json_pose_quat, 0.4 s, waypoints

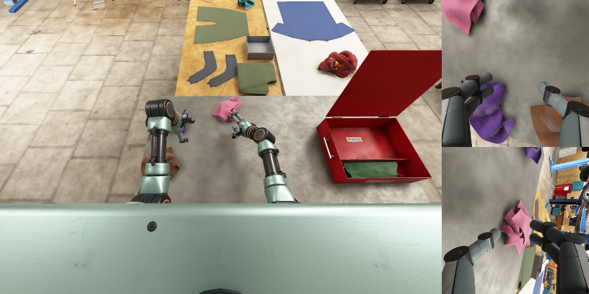R 613 -61 939, 70 49 -52, 44 28 85, 45, tips 0 -32 146, 12 30 146, -12 30 146. L 531 162 984, 26 -17 -95, -97 -2 -26, 70, tips 0 44 146, 12 -43 147, -12 -42 147. Base. Head 0 63. Camera 117 0 1637, 45 0 -89, 0 -100 0
{"right": {"position": [0.613, -0.061, 0.939], "rotation": [0.223, 0.414, 0.768, 0.436], "gripper": 0.045, "thumb": [0.000, -0.032, 0.146], "index": [0.012, 0.030, 0.146], "middle": [-0.012, 0.030, 0.146]}, "left": {"position": [0.531, 0.162, 0.984], "rotation": [0.030, -0.697, 0.700, -0.153], "gripper": 0.070, "thumb": [0.000, 0.044, 0.146], "index": [0.012, -0.043, 0.147], "middle": [-0.012, -0.042, 0.147]}, "base": [0.000, 0.000, 0.000], "head": [0.001, 1.101]}

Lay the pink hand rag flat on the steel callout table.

{"right": {"position": [0.615, -0.058, 0.935], "rotation": [0.222, 0.414, 0.768, 0.436], "gripper": 0.038, "thumb": [0.000, -0.028, 0.145], "index": [0.012, 0.028, 0.146], "middle": [-0.012, 0.028, 0.146]}, "left": {"middle": [-0.012, -0.043, 0.147]}, "head": [-0.001, 1.100]}
